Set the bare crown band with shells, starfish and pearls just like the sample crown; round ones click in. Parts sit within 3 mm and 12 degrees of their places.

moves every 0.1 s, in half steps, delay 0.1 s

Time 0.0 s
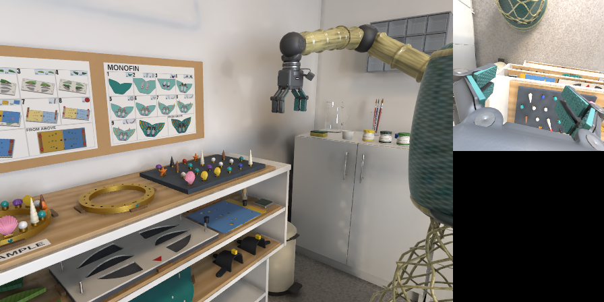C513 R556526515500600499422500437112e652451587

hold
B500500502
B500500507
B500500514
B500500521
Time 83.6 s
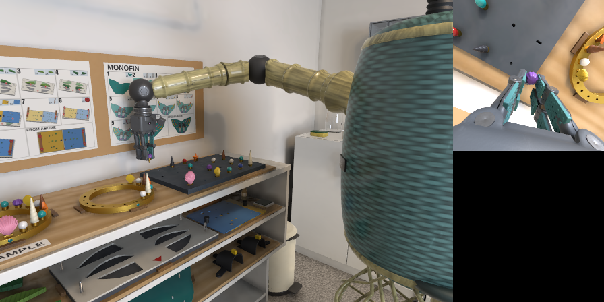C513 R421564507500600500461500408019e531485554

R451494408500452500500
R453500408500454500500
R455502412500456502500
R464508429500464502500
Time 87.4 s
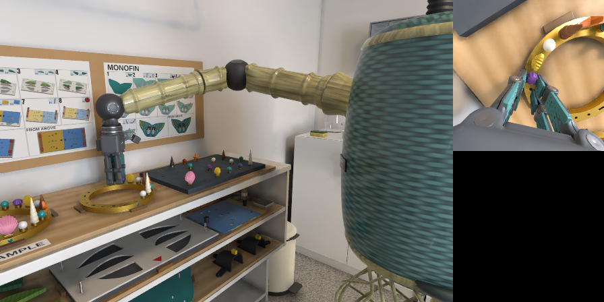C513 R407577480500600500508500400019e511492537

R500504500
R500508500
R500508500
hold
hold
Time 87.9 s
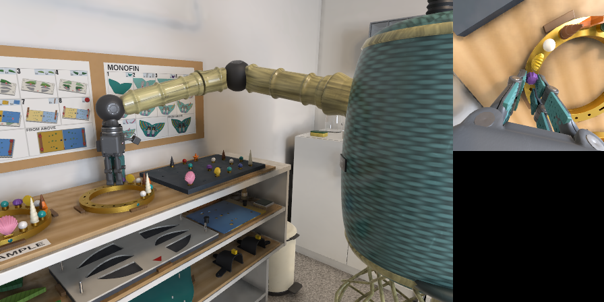C513 R407578480500600499508499400019e511492537

R500502500502500500514
hold
hold
hold
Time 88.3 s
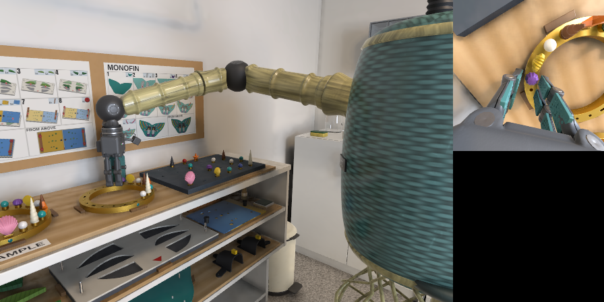C513 R407578480500600499508499400033e511493538

hold
hold
hold
R502476500
R508454505500508500500
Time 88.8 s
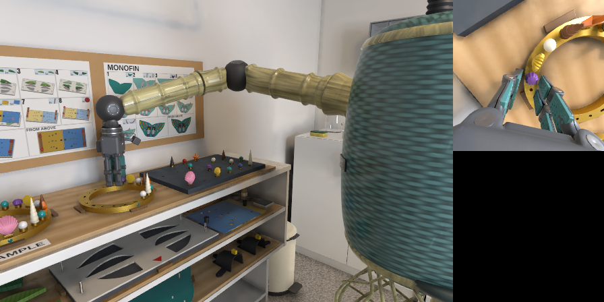C513 R407578480500600500508500400033e511492537

R525444518500534500500
R545450534500558500500
R555462545500570500500
R557474545500576498500
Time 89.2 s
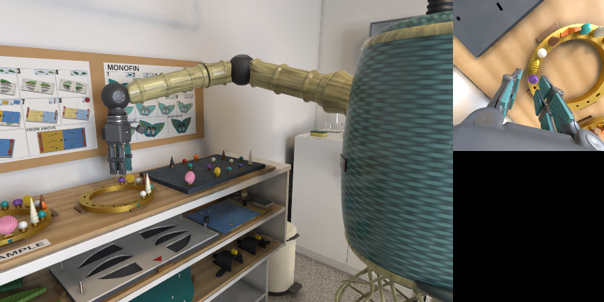C513 R414567486499600500478500403033e520484545

R557484543500576498500e553486542
R557488545500576498500
R558490547498576500500
R558492547498576500500
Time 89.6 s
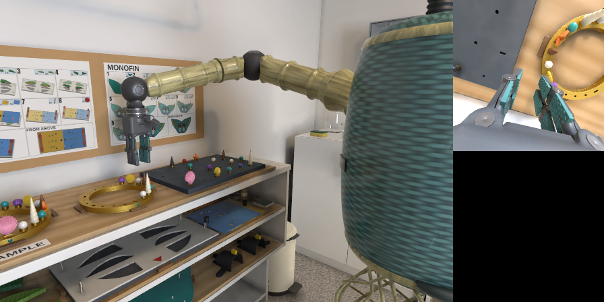C513 R425563495500600500433500426033e529482552

R557494545500576498500
R557496543500576498500
R557496543500576498500
R556498547500576498500
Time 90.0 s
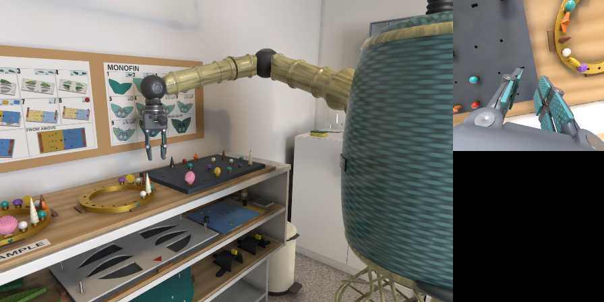C513 R439562506499600500401499483033e546479562

R554500547498576498500
R555502543498576500500
R557502543500576500500e562512531
R557504543500576498500
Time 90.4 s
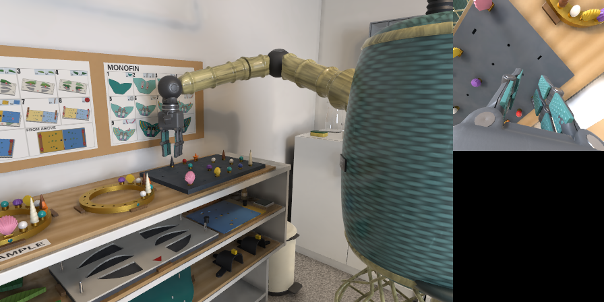C513 R452562516499600500409499541033e560480569

R555508543500572498500
R549512540500566498500
R540518531500556498500
R530524523500542498500
